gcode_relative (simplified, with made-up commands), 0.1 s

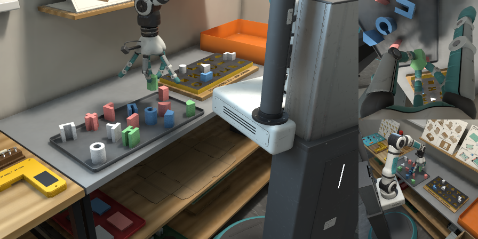R 461 276 908, 0 0 -100, 70 -72 0, 32, tips 0 -24 146, 105 -34 136, 14 20 147, -14 19 147, -106 -34 135. Base. Camera -677 764 1410, 78 -41 -48, -47 -88 -2

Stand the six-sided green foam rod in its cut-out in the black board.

G91 G1 X4.9 Y-6.8 Z1.3 A0.0 B0.0 C0.0 S28.3
